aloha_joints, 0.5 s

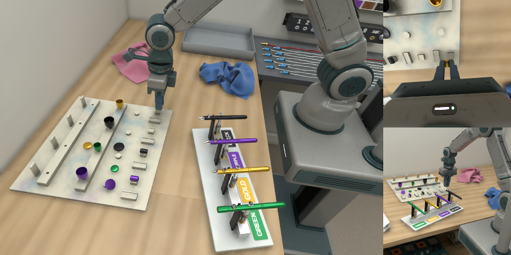R joints -5 33 5 101 -3 45 10, 571 77 859, 1 0 -100, 3 -100 0, 12. Torso joints 453. Base. Camera 441 654 1341, 3 -72 -70, -99 -13 9
[-0.091, 0.578, 0.079, 1.771, -0.060, 0.787, 0.171, 0.11, 0.453, 0.000, 0.000, 0.000]

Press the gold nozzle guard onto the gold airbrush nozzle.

[-0.269, 0.479, 0.116, 1.874, -0.078, 0.782, 0.313, 0.00, 0.453, 0.000, 0.000, 0.000]
